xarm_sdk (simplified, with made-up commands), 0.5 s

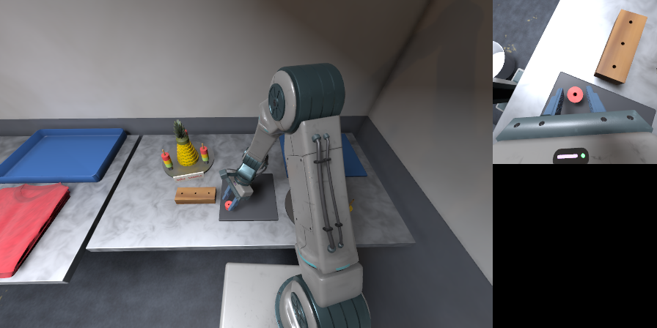R 395 237 48, -25 43 -87, 86 50 0, 43. Base. Camera 3 153 716, 66 3 -75, 4 -100 0
arm.set_servo_cartesian([395.2, 236.9, 48.5, -179.8, -29.9, 120.2])
arm.set_gripper_position(333)
base.move(0.0, 0.0, 0.0)

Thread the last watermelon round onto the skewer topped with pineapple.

arm.set_servo_cartesian([395.2, 236.0, 33.1, -179.9, -30.0, 120.2])
